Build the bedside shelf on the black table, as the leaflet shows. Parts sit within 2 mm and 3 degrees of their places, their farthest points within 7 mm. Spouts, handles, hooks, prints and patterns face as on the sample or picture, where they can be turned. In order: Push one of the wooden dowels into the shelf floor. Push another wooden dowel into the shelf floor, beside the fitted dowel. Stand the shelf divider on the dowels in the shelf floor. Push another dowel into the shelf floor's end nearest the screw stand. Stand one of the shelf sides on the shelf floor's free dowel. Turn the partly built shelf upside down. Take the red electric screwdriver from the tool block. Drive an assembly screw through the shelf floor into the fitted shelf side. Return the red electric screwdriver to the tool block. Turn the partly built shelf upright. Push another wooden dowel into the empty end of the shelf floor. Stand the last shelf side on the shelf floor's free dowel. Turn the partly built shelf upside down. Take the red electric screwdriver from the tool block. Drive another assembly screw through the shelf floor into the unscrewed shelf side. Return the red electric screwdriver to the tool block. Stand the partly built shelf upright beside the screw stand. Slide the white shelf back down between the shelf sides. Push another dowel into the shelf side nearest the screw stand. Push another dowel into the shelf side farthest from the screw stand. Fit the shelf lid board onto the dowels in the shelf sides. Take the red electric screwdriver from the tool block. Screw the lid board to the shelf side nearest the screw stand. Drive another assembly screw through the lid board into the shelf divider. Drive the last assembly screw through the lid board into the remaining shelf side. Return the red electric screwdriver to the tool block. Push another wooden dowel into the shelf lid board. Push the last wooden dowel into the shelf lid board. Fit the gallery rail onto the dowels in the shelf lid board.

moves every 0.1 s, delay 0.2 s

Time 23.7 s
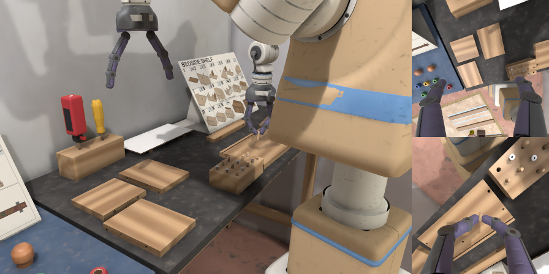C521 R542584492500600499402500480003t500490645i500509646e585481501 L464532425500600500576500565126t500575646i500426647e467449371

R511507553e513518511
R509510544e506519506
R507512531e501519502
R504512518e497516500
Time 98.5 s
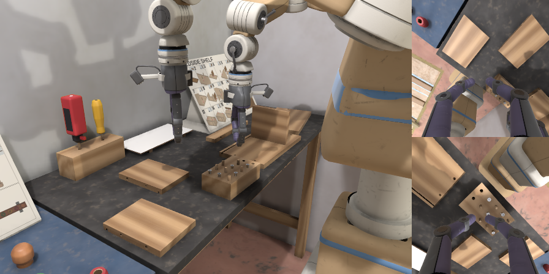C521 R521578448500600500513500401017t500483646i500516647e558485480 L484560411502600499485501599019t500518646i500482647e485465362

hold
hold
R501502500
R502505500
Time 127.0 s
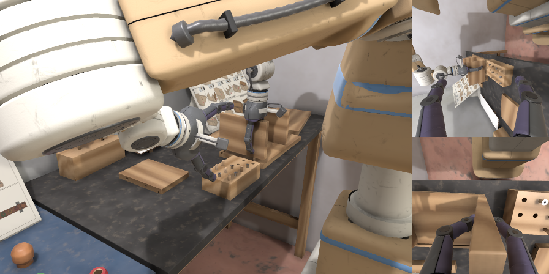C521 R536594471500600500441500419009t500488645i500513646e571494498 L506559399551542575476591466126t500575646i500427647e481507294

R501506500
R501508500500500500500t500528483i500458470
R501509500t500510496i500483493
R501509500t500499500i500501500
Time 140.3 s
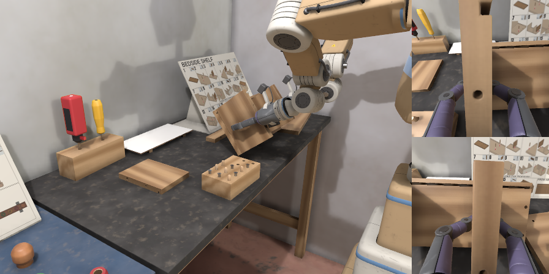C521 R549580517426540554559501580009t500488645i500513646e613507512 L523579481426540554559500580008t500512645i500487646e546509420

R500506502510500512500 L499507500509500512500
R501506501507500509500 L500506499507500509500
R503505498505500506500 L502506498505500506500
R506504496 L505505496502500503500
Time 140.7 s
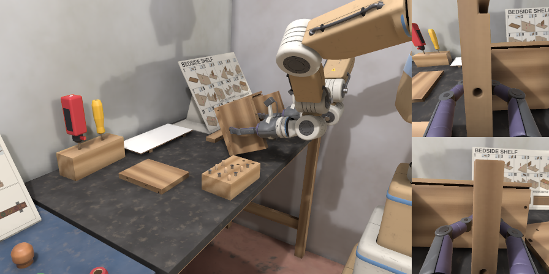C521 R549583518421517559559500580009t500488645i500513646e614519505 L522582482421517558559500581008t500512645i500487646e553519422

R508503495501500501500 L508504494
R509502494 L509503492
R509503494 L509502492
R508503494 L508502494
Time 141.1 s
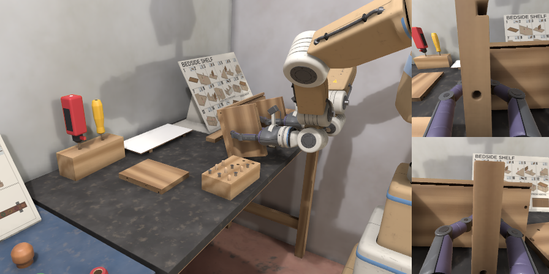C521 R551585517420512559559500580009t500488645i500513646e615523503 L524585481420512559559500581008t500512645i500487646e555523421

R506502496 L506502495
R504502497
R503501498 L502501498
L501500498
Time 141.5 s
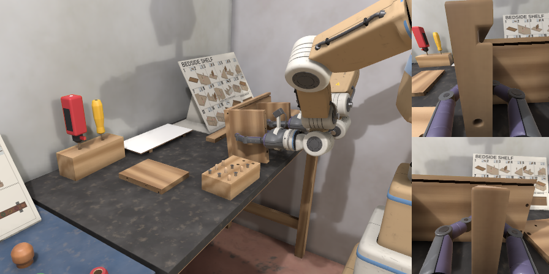C521 R553586515420511559559500580009t500488644i500513646e616525503 L527586479420512559559500581008t500512645i500487646e556525420

R501500500
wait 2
R501499500 L500499499500500500500
hold
R501498500500500500500 L501498499
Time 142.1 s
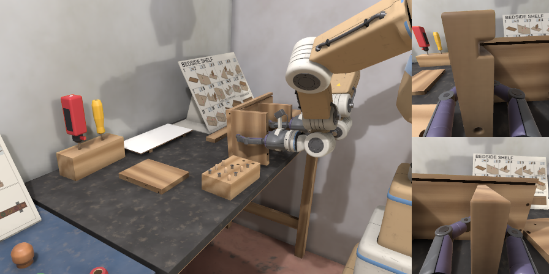C521 R554586514420511559559500580009t500488645i500513646e616525504 L527586478420512559559500581008t500512645i500487646e556525420

R501499499t500529483i500457469 Lt500470482i500544468
R502499499t500511496i500483493 Lt500489495i500518492
R502498499t500499500i500501500 L502498498t500501500i500499500
R502498499498500498500t500497500i500503500 L502497498499500499500t500503500i500497500
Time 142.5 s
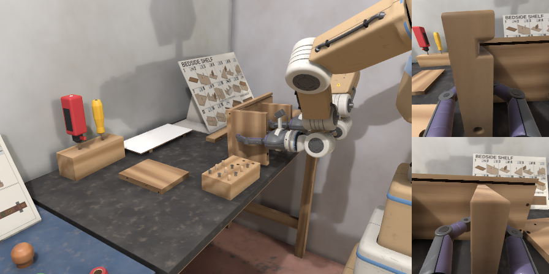C521 R554586514420511559559500580009t500488645i500513646e617525504 L527586478420512558559500581008t500512645i500487646e556525420

R501497499497500496500t500495500i500504500 L502497498497500497500t500504500i500496500
R503497498495500493500t500489500i500511500 L503497498495500493500t500512500i500488500
R505496497493500490500t500489500 L505496497493500490500t500512500i500490500
R506494497490500487500t500493500i500507500 L506494495491500487500t500507500
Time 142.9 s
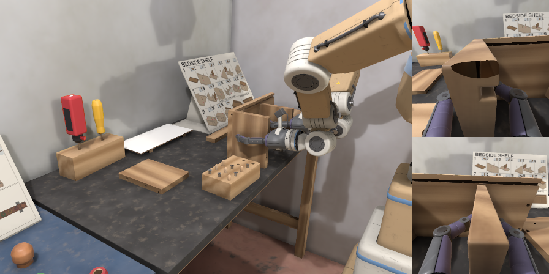C521 R554586514421516559559500580017t500483645i500517646e617523506 L528586478420516558559500581017t500517646i500484647e553524419

R507493495489499485500 L507493494489500485500i500498500
R507491494489499485500t500500501 L507491495488500484500
R506490495489500485500 L506489496488500485500e481493484
R504489497488500484500 L505489497489500485500
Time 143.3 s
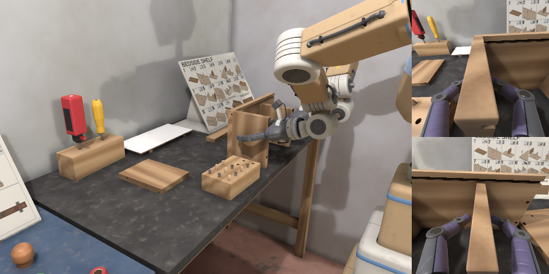C521 R557585513427542553559500581035t500474645i500525646e618515515 L531585476427543553559500581034t500526646i500475647e544519414

R502490498488500484500 L503490498489500484500
R501491499488500484500 L500491500488499484500
R499493501488500484500 L499493501488500485500
R497495502488500484500 L497495502488500484500e492472501
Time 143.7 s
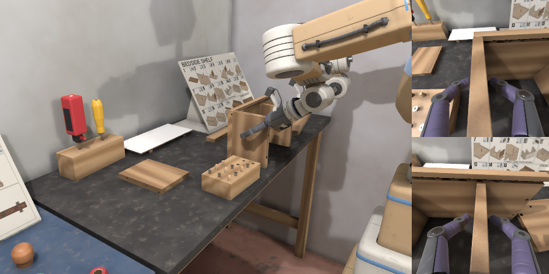C521 R558582512437563546559500581035t500474646i500525646e619504522 L532582475438563546559500581034t500526646i500475647e539514410

R495497503488500484500 L495498503489500484500e495472503
R494500504488500484500 L495500504489500484500
R494503504488500484500 L494503504488500484500
R494506505488500484500 L494505504488500484500
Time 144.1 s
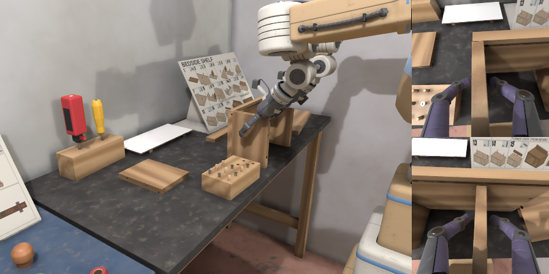C521 R556582513454583533559500581035t500474646i500525646e620497525 L530582476454582533559501581034t500526646i500475647e537504411

R494508505488500485500 L494508504489500484500
R496508503489500486500 L495508504490500485500
R497507502491500488500t500505500i500496500 L497507502491500487500t500496500i500505500
R499505501493500491500 L499505500493500491500
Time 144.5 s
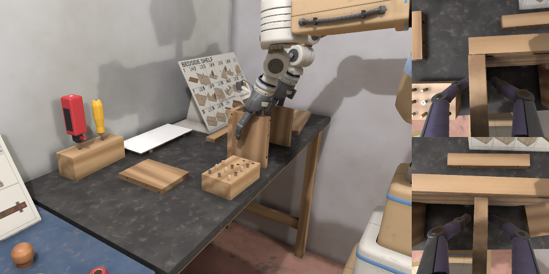C521 R554585515475595518559500581035t500474646i500525646e616497520 L527585478475595518559500581034t500526646i500475647e541503416

R500503500496500494500t500505500i500496500 L499502500496499494500t500496501i500505500
R501500500498500497500t500505500i500496500 Lt500496501i500505500
Rt500505500i500496500 Lt500496500i500505500
Rt500505500i500496500 L501499498500500500500t500494500i500505500
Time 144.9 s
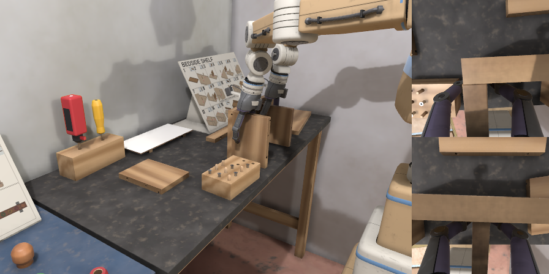C521 R553588515487599509559500581026t500479646i500521646e612499512 L527588479487599509558500581025t500522646i500480647e548502423

Rt500505500i500496500 Lt500494500i500505500
Rt500505500i500496500 Lt500495500i500505500
Rt500505500i500496500 L502498497t500494500i500506500
Rt500501499i500499500 L502498497t500490496i500514494
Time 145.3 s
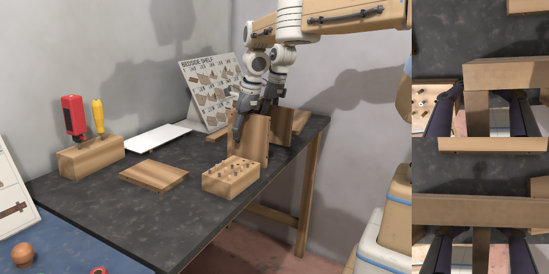C521 R553588515487599509559500581015t500485646i500517646e612499512 L526588479487599509558500581014t500516646i500485647e549503423

Rt500513494i500481492 Lt500474486i500535478
Rt500528483i500460475 Lt500462473i500549458
Rt500539471i500448455 Lt500461470i500551454
Ri500449456 Lt500460471i500552454
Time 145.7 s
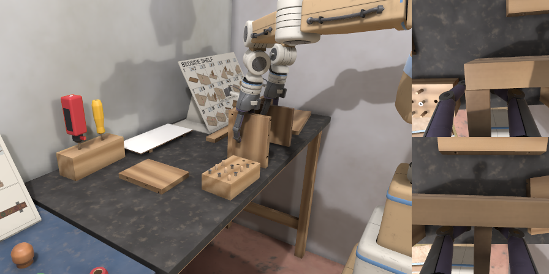C521 R553588515487599509559500581011t500488646i500515646e612499512 L527588479487599509559500581009t500514646i500488646e548503423

Rt500538472 Lt500461472
R502496499 L502496498
R502494499t500537473 L502494498
R502490499501500501500 L501490498501500501500
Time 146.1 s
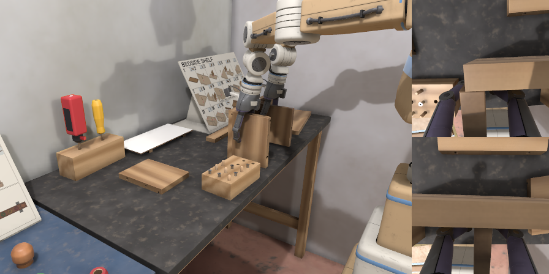C521 R553588515487599509559500581009t500489645i500514645e612499512 L527588479487599509558500581008t500512645i500487646e548503423

R502486499502500503500 L501486497502500503500
R502483499504500506500 L502483497504500506500
R501481499506500509500 L501482498506501509500
R501479499509500512500 L500482499508501511500
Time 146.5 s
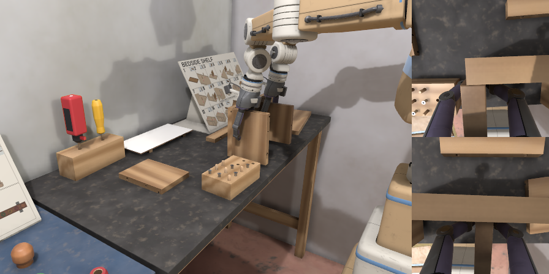C521 R553585515484598511559500581009t500489645i500514645e614496516 L526584479484598511558500581008t500512645i500487646e544500420

R500480499511500514500 L500482500510500513500
R499482499511500515500 L500484500512500515500
R499485499511500515500 L500486500512500516500
R499487499511500516500e505504506 L500488501512500516500
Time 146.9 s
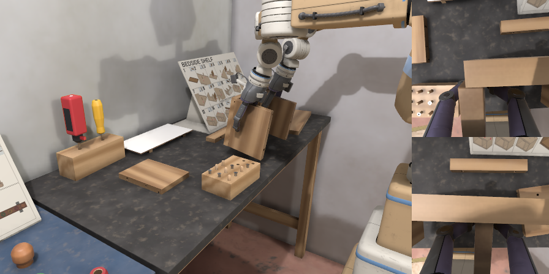C521 R552578516467591524559500581009t500489645i500514645e618493523 L526577480467592523559500581008t500512645i500487646e537499413

R499489499511500516500 L500490501512500516500
R499492499511501516500 L500492501512501516500
R499494500512501516500 L500495501511501516500
R498497500512500516500 L499497501511500516500
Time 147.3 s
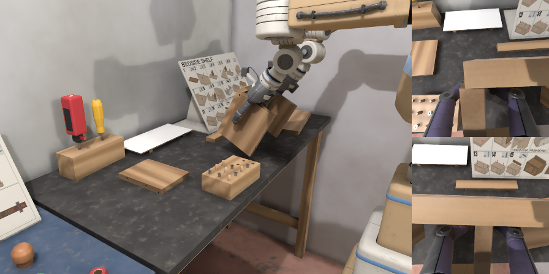C521 R550573517448577538559500581009t500489645i500514645e620495525 L524573481448576538559500581008t500512645i500487646e536501410

R498500500512500516500 L499500500512500516500
R499502500512500516500 L499502500512500516500
R499504500512500516500 L499505500511501516500
R498506501512500516500 L498506501511500516500
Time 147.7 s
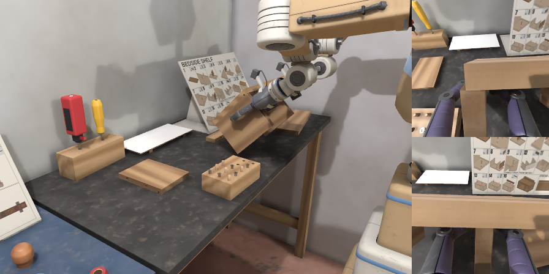C521 R549573517433556549559501580009t500489645i500514645e618502522 L523572481433555549559500581008t500512645i500487646e538506411

R498507501512501516500 L498508500512500516500
R499508501511501514500 L498509500511501515500
R500509501510500513500 L498509500509501513500
R500508501508500510500 L499509499507500509500
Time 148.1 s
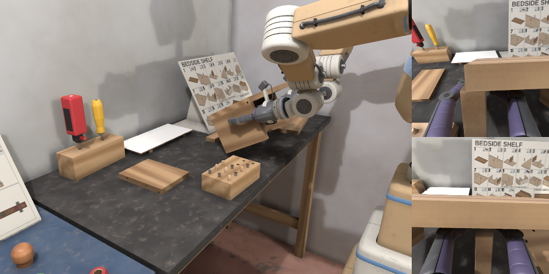C521 R547576518423530557560501580009t500489645i500514645e616510514 L521576482423529556559500581008t500512645i500487646e544511416

R502507499505500506500 L501508498505500506500
R505507497502500503500 L504506496502500504500
R507506495 L507506494
R509505494 L508505493
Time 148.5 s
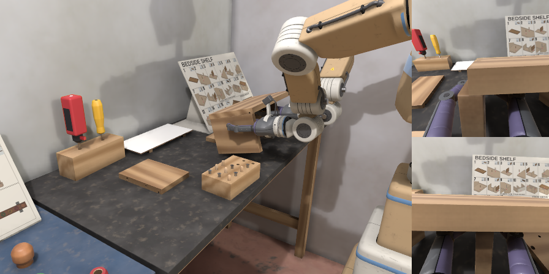C521 R547580519421514559560501580009t500489645i500514645e615517508 L521580482420514559560500580008t500512645i500487646e550517420

R510504493 L509505493
R509504494 L509506493
R508505495 L507506494
R506504496 L505505495
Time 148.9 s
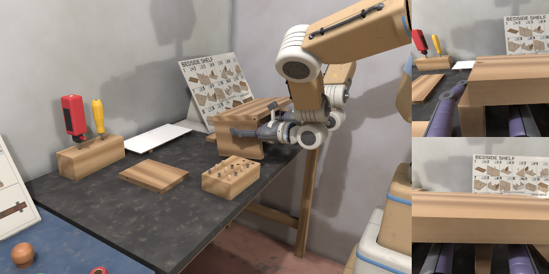C521 R550583516420514559560501580009t500489645i500514645e616520507 L524582480420513559559501580008t500512645i500487646e551520419

R505502496 L504503496
R503500498
R502499499 Lt500462473i500552453
hold
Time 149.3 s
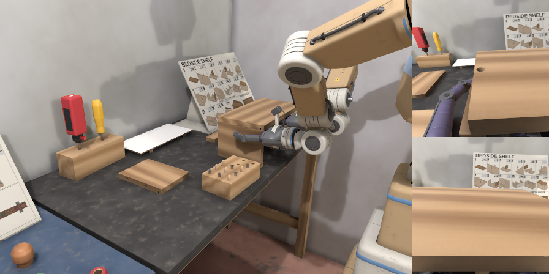C521 R552585515420514559560501580009t500489645i500514645e616522507 L526585478420513559559501580008t500512645i500487646e551522418

hold
R500498499 L501499500
R500497498 L502499501
R500497498500500500500
Rt500536474i500448455
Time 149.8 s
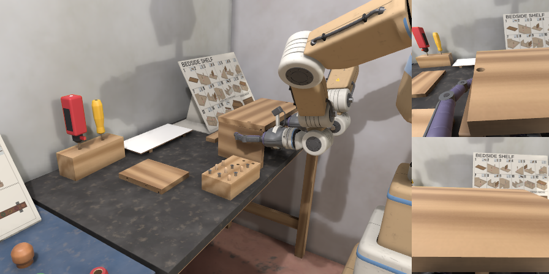C521 R552585514420514559560501580009t500490645i500515645e616522507 L526585478420513559559501580008t500512645i500487646e552522419

hold
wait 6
L502498500
L502497500
hold
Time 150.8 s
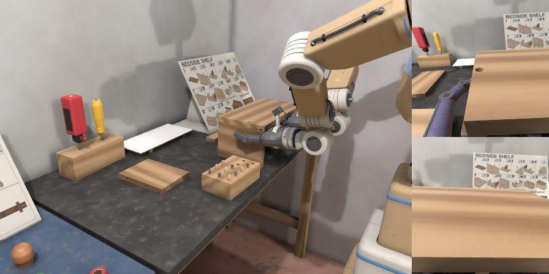C521 R552585514421514559560501580009t500490645i500515645e616522507 L526585478420513558559501581008t500512645i500487646e552522418

hold
R500497498
hold
hold
hold
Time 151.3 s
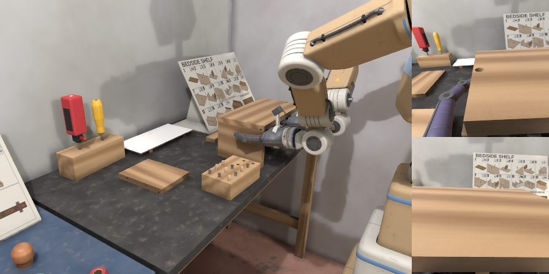C521 R552585514421514559560501580009t500490645i500515645e616522507 L526585478420514558559501581008t500512645i500487646e551522418

hold
L502497501
R500497497 L503497501
hold
L503498501
hold
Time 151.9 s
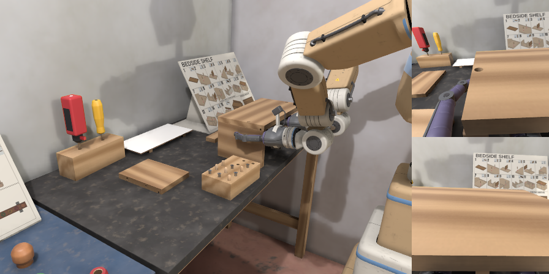C521 R552585514421514559560501580009t500490644i500515645e616522507 L526585479420514558559501581008t500512645i500487646e551522418

hold
hold
Rt500536476
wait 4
L502497500
R501497498
R501498499500500500500t500528483i500456469 L502498499500500500500t500470482i500544468
R501499499t500510496i500482493 L502499499t500489495i500518492
R501499498t500499500i500501500 L502499499t500501500i500499500
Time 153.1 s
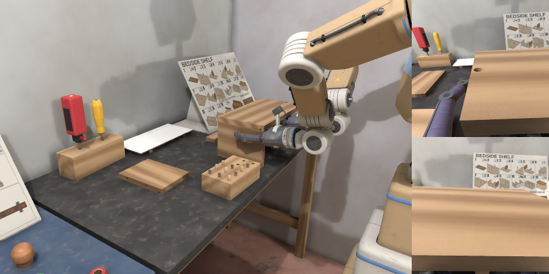C521 R552585514421514559560501580009t500490645i500515645e616522507 L526585479420514558559501581008t500512645i500487646e552522418

R503500498499500498500t500497500i500503500 L503500498499500498500t500503500i500497500
R505501498497500496500t500496500i500504500 L504502496497500496500t500505500i500496500
R508504497495499493500t500487500i500510500 L506505494495501493500t500512500i500489499
R509507495493499490500t500486500i500508500 L508507493493501490500t500511500i500490500
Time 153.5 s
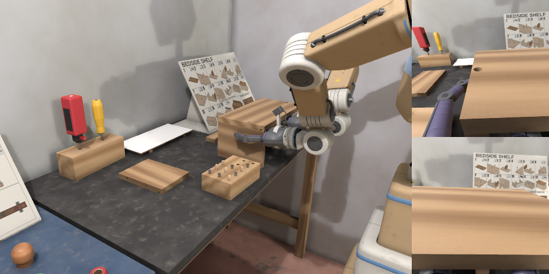C521 R553585514421515559560501580015t500486645i500517646e617522508 L527585478420515558558501581014t500515646i500484647e551522418

R510509494491500487500t500490500i500505500 L510509493491500486500t500507500i500493500
R510510493489500485500t500497500 L510510493490500485500
R510510493488500484500t500501500 L510510492489500484500
R511508492488500484500 L510508492488500484500e485498485
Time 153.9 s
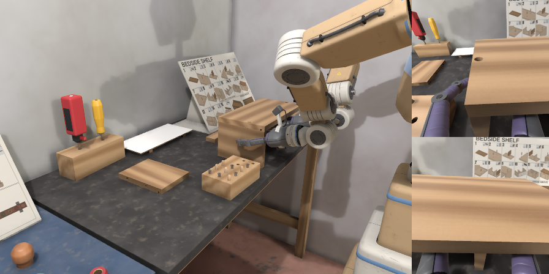C521 R556590512424534556560500580035t500473646i500525646e618519514 L530590475424534555559500581034t500526646i500475646e546520414

R511506492488500485500 L511506492488500484500
R511505492488499484500 L511505491489500485500
R512502491488499484500 L512503491488500484500
R513500490488500484500 L513500491488500484500
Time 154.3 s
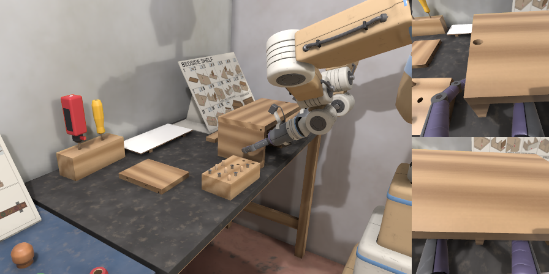C521 R561594509435559548559501580034t500474646i500525646e621516520 L534594472435559547559500581034t500526646i500475646e541521408

R514497490489500484500 L514497490488500484500
R514495490489500484500 L514495489489500485500e497488503
R513491489489500485500 L514491490489500485500e496480507
R512486490490501486500e496477504 L513486491490500486500e495474508
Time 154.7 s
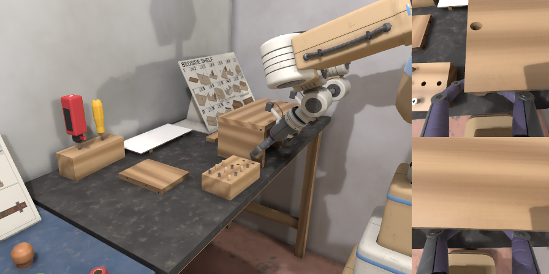C521 R567595504453582534559500581034t500474646i500525646e622512523 L541595467454582534559500580034t500526646i500475646e539520407

R512478491492501489500e493467502 L512478491491499489500e495468509
R510470492494500492500e493458501 L509469492493499492500e495461509
R508460494496500495500e495450499 L506461492495500494500e494453506
R506453496498500497500e497444496 L502456490496500496500t500506500i500493500e494446501
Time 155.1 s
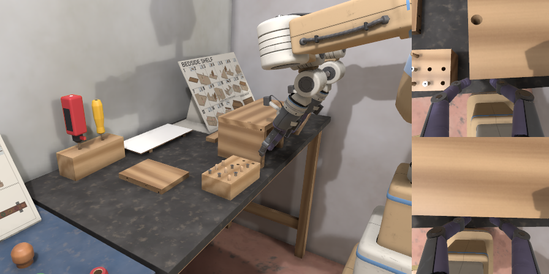C521 R572589501466591524559500580034t500474646i500525646e620500524 L545589464467591525559500581034t500526646i500475646e537507410

R504451497e500442493 L494456484495500494500t500514500i500486500e490442489
R502457498e503450492 L486464477493500491500e489448477
R501466499e505460492 L477479469491500487500e485460467
R500476500e505475495 L472495464489500485500e485476466
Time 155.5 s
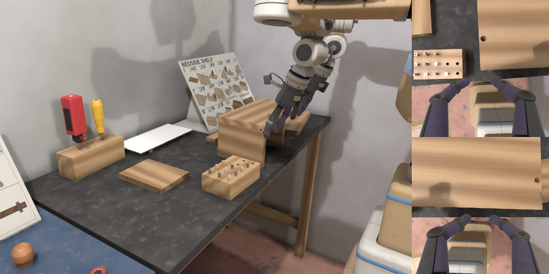C521 R574571499469593522559500581034t500474646i500525646e620477522 L545573459474595518559500581051t500535646i500467647e533485406

R500488500 L472510466490499485500e488492472
L477518472491499487500
L484518479493500491500
L490513486496500495500
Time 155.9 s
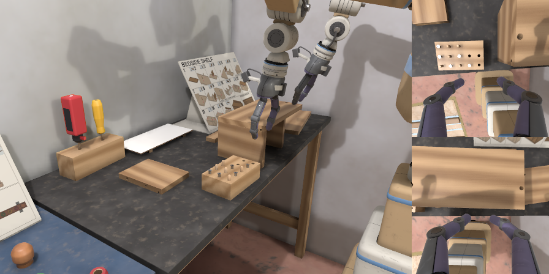C521 R574563499470593522559500581034t500474646i500525646e621470521 L534573445494600505559500581062t500540646i500461646e528479394

L496506493498500498500
R502498499
hold
hold
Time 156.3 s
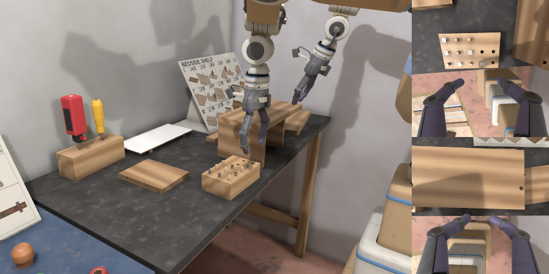C521 R574563499470593522559500581034t500474646i500525646e621470521 L530578439502600499559500581062t500540646i500461646e527482393

R501499500
hold
R501499500
R501499501 L501499501
hold
R501499500 L502499500
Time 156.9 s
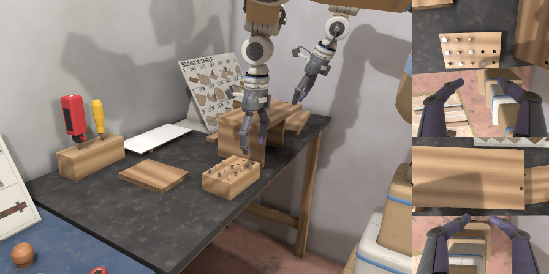C521 R574563499470593522559500581034t500474646i500525646e621470521 L530578440501600499559500581062t500540646i500461646e527482393

hold
hold
R501497500 L501497500
R501493500e500500502 L501492500e500497500
R501486500e500496504 L501485500e500493500
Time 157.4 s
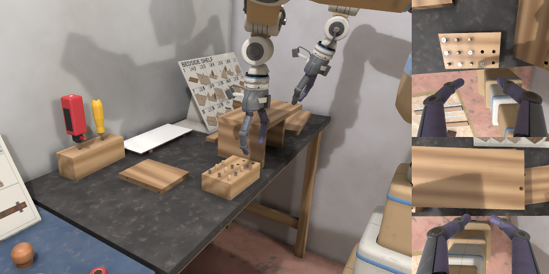C521 R574563499470593522559500581034t500474646i500525646e621470521 L530578440501600499559500581062t500540646i500461646e527482393

R502479499e500490504 L501479499e499488500
R502474499e500485503 L501475499e500483500
R502471499e501482503 L502471499e500479500
R501473500e501482502 L502473500e501480500
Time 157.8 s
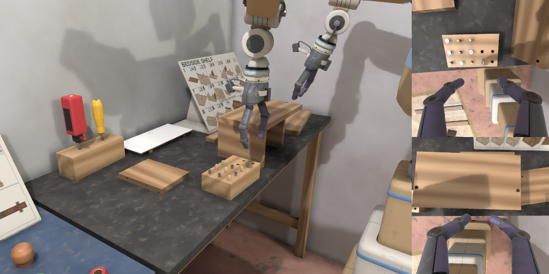C521 R574556499470593522559500581034t500474646i500525646e621466522 L530571440501600499559500581062t500540646i500461646e526477392

R501478500e500484501 L502477500e501483501
R501480500e500485501 L501480500e500484501
R502480500e500485501 L501480500e500484501
R502479500e500485502 L502479500e500483501
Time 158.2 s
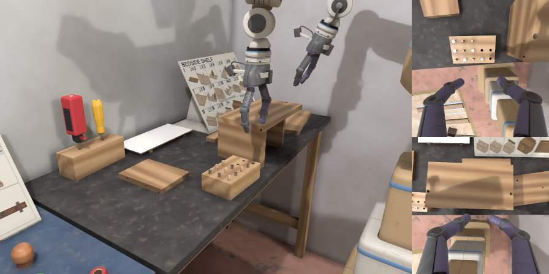C521 R573546499470593522559500581034t500474646i500525646e622458523 L530561440501600499559500581062t500540646i500461646e526469392

R502477499e500484502 L502477499e500482501
R501475500e500482501 L501475499e500480501
R501478500e500483501 L501477499e500482501
R502480500e500485501 L502479500e500484501
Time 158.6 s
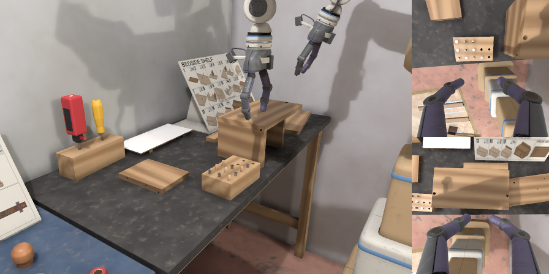C521 R574537499470593522559500581034t500474646i500525646e622450523 L530552440501600499559500581062t500540646i500461646e526461391

R502479499e500486501 L501479500e500484501
R502481499e499489501 L501482499e500487501
R501483500e499489502 L501483500e500487502
R501489500e499494502 L502489500e500492502
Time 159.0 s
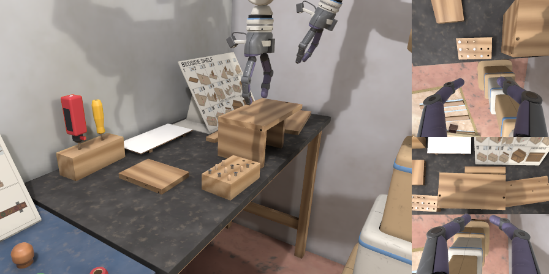C521 R574529499470593522559500581034t500474646i500525646e622444524 L530544440501600499559500581062t500540646i500461646e526454391

Re499500501 Le500498502
hold
hold
hold
